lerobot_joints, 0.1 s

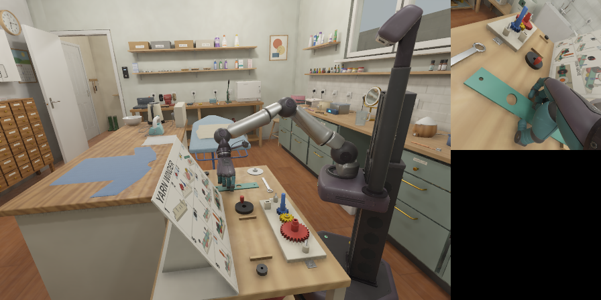R joints -7 52 42 66 6 69 -90, 494 364 -1, 0 0 -100, -55 83 0, 31, tips 16 15 107, 16 78 108, 6 44 74, -10 40 66, -21 39 59. Torso joints 498. Base. Camera 132 1104 469, 43 -84 -33, -90 -44 -4
{"j1.pos": -6.9, "j2.pos": 52.3, "j3.pos": 41.8, "j4.pos": 65.7, "j5.pos": 5.6, "j6.pos": 68.9, "j7.pos": -90.5, "grip.pos": 32, "thumb_x.pos": 15.8, "thumb_y.pos": 15.3, "thumb_z.pos": 107.4, "index_x.pos": 15.9, "index_y.pos": 78.4, "index_z.pos": 107.7, "middle_x.pos": 6.3, "middle_y.pos": 43.6, "middle_z.pos": 74.2, "ring_x.pos": -10.2, "ring_y.pos": 40.0, "ring_z.pos": 65.7, "little_x.pos": -20.9, "little_y.pos": 39.2, "little_z.pos": 59.2, "t1.pos": 497.8, "forward.pos": 0.0, "left.pos": 0.0, "turn_left.pos": 0.0}

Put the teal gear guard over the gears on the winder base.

{"j1.pos": -6.9, "j2.pos": 52.8, "j3.pos": 41.7, "j4.pos": 66.1, "j5.pos": 5.4, "j6.pos": 68.1, "j7.pos": -90.8, "grip.pos": 32, "thumb_x.pos": 16.1, "thumb_y.pos": 14.6, "thumb_z.pos": 108.2, "index_x.pos": 15.9, "index_y.pos": 78.3, "index_z.pos": 107.7, "middle_x.pos": 6.3, "middle_y.pos": 43.3, "middle_z.pos": 74.5, "ring_x.pos": -10.4, "ring_y.pos": 40.2, "ring_z.pos": 65.5, "little_x.pos": -21.2, "little_y.pos": 39.2, "little_z.pos": 59.3, "t1.pos": 497.8, "forward.pos": 0.0, "left.pos": 0.0, "turn_left.pos": 0.0}
